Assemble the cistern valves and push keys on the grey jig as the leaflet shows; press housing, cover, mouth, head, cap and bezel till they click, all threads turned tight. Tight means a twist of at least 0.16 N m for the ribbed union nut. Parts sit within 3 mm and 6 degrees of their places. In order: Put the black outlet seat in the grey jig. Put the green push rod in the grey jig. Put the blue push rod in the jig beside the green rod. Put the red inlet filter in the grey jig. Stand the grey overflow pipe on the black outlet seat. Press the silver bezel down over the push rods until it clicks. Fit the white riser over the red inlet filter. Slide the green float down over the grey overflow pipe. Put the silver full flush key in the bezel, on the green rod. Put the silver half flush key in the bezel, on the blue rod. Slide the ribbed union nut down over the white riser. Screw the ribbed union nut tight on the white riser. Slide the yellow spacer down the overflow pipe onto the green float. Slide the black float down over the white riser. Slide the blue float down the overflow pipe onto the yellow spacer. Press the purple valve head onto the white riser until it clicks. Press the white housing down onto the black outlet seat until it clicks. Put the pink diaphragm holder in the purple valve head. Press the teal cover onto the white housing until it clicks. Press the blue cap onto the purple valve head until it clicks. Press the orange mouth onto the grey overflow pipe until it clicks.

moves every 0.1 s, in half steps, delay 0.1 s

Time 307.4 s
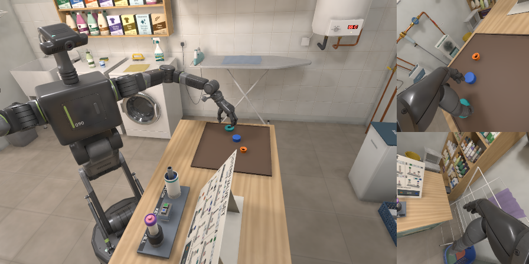C535 R383585329500600500559500419096t515488623i521606624m504606625r487607622l472604602e307582365 L531681529499600499418500558068t515495624i523412626m506411625r490460566l478461560e444621579

L531526564503496500500e506508495
L518518537e506510495
L507506515e501502498
hold
hold
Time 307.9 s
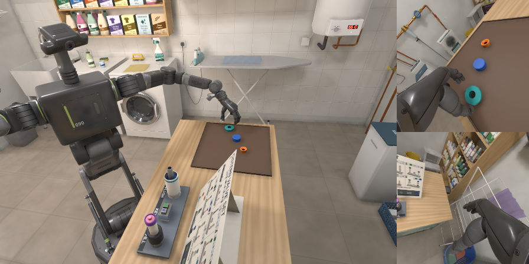C535 R383585329500600500559500419096t515488623i521606624m504606625r487607622l472604602e307582365 L536685538500600500417500556068t515495624i523412626m506411625r490460566l478461560e445623578

L500498497
L500502497
L501514496
L501526496
L500538497501500498500
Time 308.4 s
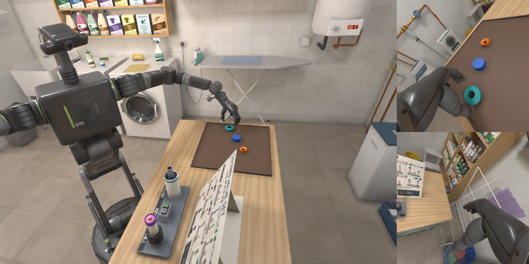C535 R383585329500600500559500419096t515488623i521606624m504606625r487607622l472604602e307582365 L536688538500600500417500556068t515495624i523412626m506411625r490460566l478461560e446623578

L498542499
L497538498
L500526497
L498514499
hold
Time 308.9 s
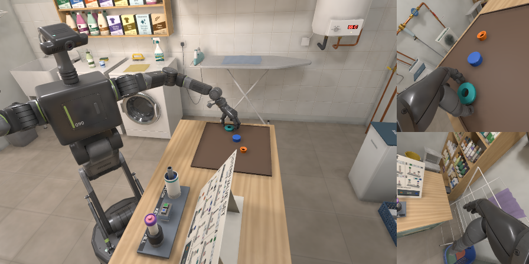C535 R383585329500600500559500419096t515488623i521606624m504606625r487607622l472604602e307582365 L536696538500600500417500556068t515495624i523412626m506411625r490460566l478461560e447624577

hold
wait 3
L496498495
hold
L498496496
L500496497
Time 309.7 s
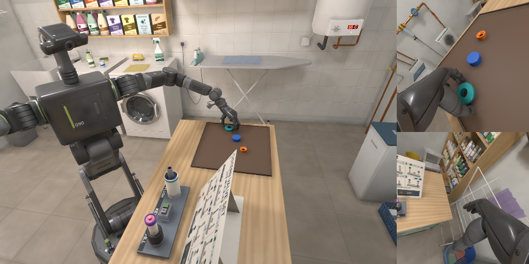C535 R383585329500600500559500419096t515488623i521606624m504606625r487607622l472604602e307582365 L535696537500600500417500556068t515495624i523412626m506411625r490460566l478461560e447624577

hold
hold
L498498499t500496500i500504500m500504500
L498498499500498500500t500495500m500505500
Lt500495500i500504500m500505500
Lt500496500i500505500m500505500
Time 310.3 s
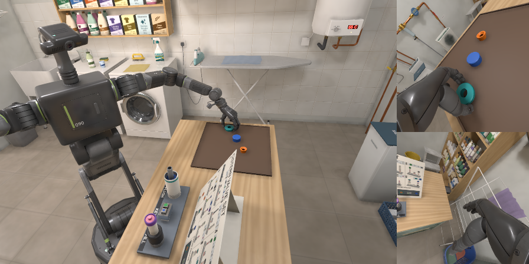C535 R383585329500600500559500419096t515488623i521606624m504606625r487607622l472604602e307582365 L535696537500600500417500555060t515491624i523415626m506416625r490460566l478461560e447624577

Lt500496500m500505500
Lt500496500i500505500m500505500
Lt500501500i500505500m501500500
L497494498i500505500
L494476491t500493499i500503499m500504499e495500504
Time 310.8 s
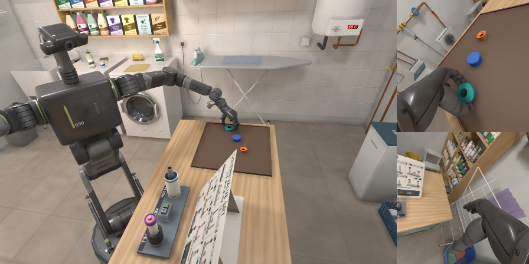C535 R383585329500600500559500419096t515488623i521606624m504606625r487607622l472604602e307582365 L535696537500600500417500555055t515490624i523422626m507419626r490460566l478461560e447624577

L488458479t501475496i499509498m499512497r500499498l501500498e490496507
L472444453t503461491i499516497m499518495r500500497
L456442427t504458488i498520496m499520494l501500497
L446442407t504458488i498522496m500522494r500500497e491482509
L444444403r500500497l501500497e498490503
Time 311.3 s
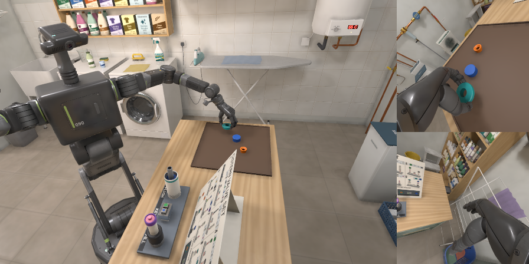C535 R383585329500600500559500419096t515488623i521606624m504606625r487607622l472604602e307582365 L528684524501600500417500555050t515486624i523422625m506420625r490460563l479461557e444620579

L444448403e507492497
L445448405t503458487r500500497l500500498e515490493
L445450405l500500498e525492486
L444448403e530494482
L442448402r500499498l500499498e539490476
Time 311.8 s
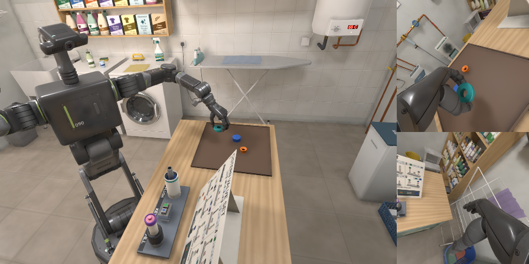C535 R383585329500600500559500419096t515488623i521606624m504606625r487607622l472604602e307582365 L514671500500600500417500555049t515487625i524423625m507421625r490460559l479461553e448619577

L444444403e546488469
L445444405e554484462
L445442405r500499499l500499499e560480454
L444446406e565474443
L441448404
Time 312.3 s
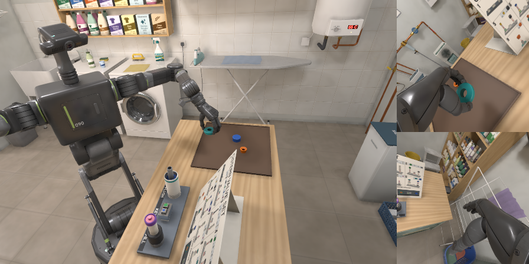C535 R383585329500600500559500419096t515488623i521606624m504606625r487607622l472604602e307582365 L500658476501600500417500555049t515486625i524423625m507421625r490459557l478459552e462614567

L439458403r500499499l500499499
L436470400
L433480401
L430484398e558450387
L430486398
